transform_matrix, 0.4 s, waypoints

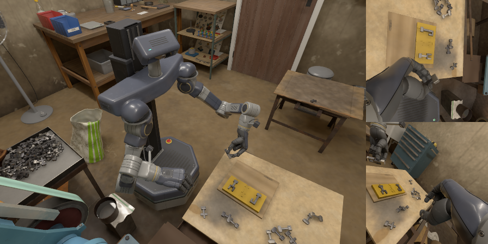R 387 -300 713, 41 22 -88, 79 40 47, 11, tips 15 29 124, 15 65 125, 6 44 74, -10 41 66, -21 39 59. L 456 -6 649, -51 -72 -47, -66 -4 75, 5, tips 15 -42 122, 22 -62 126, 6 -61 125, -9 -41 59, -21 -38 54. Base. Camera 601 -646 1424, -40 62 -67, 85 53 -2
right matrix: -0.452 0.790 0.415 0.387 0.892 0.397 0.215 -0.300 0.005 0.467 -0.884 0.713; gripper: 0.011; thumb: 0.015 0.029 0.124; index: 0.015 0.065 0.125; middle: 0.006 0.044 0.074; ring: -0.010 0.041 0.066; little: -0.021 0.039 0.059
left matrix: 0.560 -0.657 -0.505 0.456 -0.692 -0.035 -0.721 -0.006 0.456 0.753 -0.474 0.649; gripper: 0.005; thumb: 0.015 -0.042 0.122; index: 0.022 -0.062 0.126; middle: 0.006 -0.061 0.125; ring: -0.009 -0.041 0.059; little: -0.021 -0.038 0.054
base: 0.000 0.000 0.000

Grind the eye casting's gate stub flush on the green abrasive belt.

right thumb: 0.014 0.028 0.124; middle: 0.006 0.043 0.075
left matrix: 0.314 -0.754 -0.577 0.464 -0.775 0.147 -0.614 0.001 0.548 0.640 -0.538 0.635; gripper: 0.000; thumb: 0.017 -0.056 0.116; index: 0.022 -0.056 0.123; middle: 0.005 -0.054 0.122; ring: -0.009 -0.041 0.058; little: -0.021 -0.037 0.054
